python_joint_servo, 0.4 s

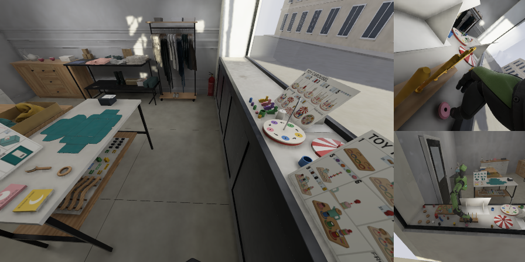R joints -46 102 39 61 72, 402 -700 63, 18 -15 -97, 86 50 8, 47, tips 15 16 124, 24 78 126, 6 77 125, -10 40 66. Torso joints 673. Base. Camera 130 28 523, 73 26 -63, 34 -94 0
arm.servo_j([-0.796, 1.774, 0.688, 1.066, 1.252])
arm.gripper.move(0.047)
arm.move_thumb(0.015, 0.016, 0.124)
arm.move_index(0.024, 0.078, 0.126)
arm.move_middle(0.006, 0.077, 0.125)
arm.move_ring(-0.010, 0.040, 0.066)
torso.move(0.673)
base.move(0.000, 0.000, 0.000)

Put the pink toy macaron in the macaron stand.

arm.servo_j([-0.832, 1.768, 0.669, 1.070, 1.231])
arm.gripper.move(0.046)
arm.move_thumb(0.015, 0.015, 0.124)
